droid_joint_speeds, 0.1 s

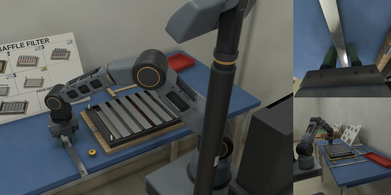R joints -45 37 84 0 60 50, 433 367 -4, 0 0 -100, -9 -100 0, 36. Torso joints 394. Base. Camera -435 637 766, 67 -49 -56, -58 -81 1

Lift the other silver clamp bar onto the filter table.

[0.01, -0.08, -0.02, 0.00, 0.09, -0.01, 0.61, 0.000, 0.000, 0.000, 0.00]
